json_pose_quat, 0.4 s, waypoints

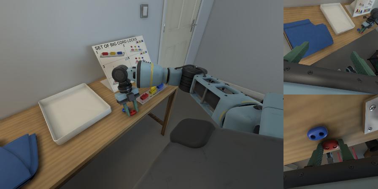R 498 -290 795, -34 6 -94, -16 -99 0, 40. L 455 323 1090, 48 -59 -65, -65 -74 19, 110. Base. Head -46 40. Camera 201 -60 1225, 53 -55 -64, -72 -70 0
{"right": {"position": [0.498, -0.290, 0.795], "rotation": [0.014, -0.981, 0.079, 0.174], "gripper": 0.040}, "left": {"position": [0.455, 0.323, 1.090], "rotation": [0.227, 0.862, -0.283, 0.354], "gripper": 0.110}, "base": [0.000, 0.000, 0.000], "head": [-0.798, 0.701]}

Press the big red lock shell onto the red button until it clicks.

{"right": {"position": [0.517, -0.295, 0.821], "rotation": [0.012, -0.981, 0.079, 0.176], "gripper": 0.030}, "left": {"position": [0.455, 0.322, 1.090]}}
